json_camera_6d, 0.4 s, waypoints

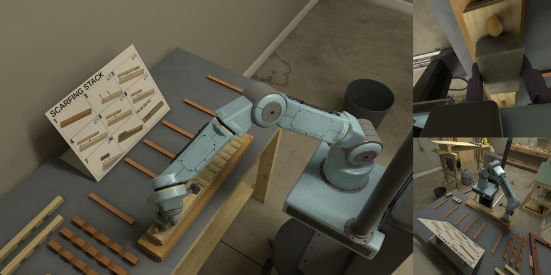R -102 251 1185, -1 63 78, -82 -45 35, 44. Base. Camera 1167, 0 -64 -77
{"arm": {"position": [-0.102, 0.251, 1.185], "rotation": [-0.568, 0.636, -0.523, -0.823, -0.447, 0.351], "gripper": 0.044}, "base": [0.000, 0.000, 0.000]}

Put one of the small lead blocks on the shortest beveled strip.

{"arm": {"position": [-0.102, 0.252, 1.187], "rotation": [-0.568, 0.633, -0.526, -0.823, -0.451, 0.345], "gripper": 0.057}, "base": [0.000, 0.000, 0.000]}
